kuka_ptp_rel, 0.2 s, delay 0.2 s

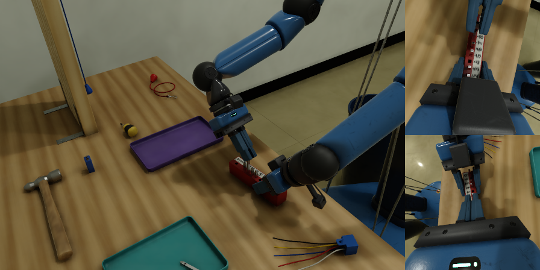R joints 3 24 53 41 -86 76, 553 -93 98, -6 65 -76, 100 9 0, 5. L joints -14 28 33 49 -57 -98, 541 -42 27, 6 -67 -74, -100 -9 0, 39. Torso joints 781. Camera 1012 477 708, -40 -70 -59, -83 55 -8

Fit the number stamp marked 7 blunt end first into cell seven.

R: PTP_REL {A1 -0.01, A2 1.14, A3 -4.01, A4 0.23, A5 2.19, A6 -1.89}
R: GRIP(5.9)
L: PTP_REL {A1 0.00, A2 -0.05, A3 0.10, A4 -0.02, A5 -0.03, A6 0.04}
L: GRIP(28.0)
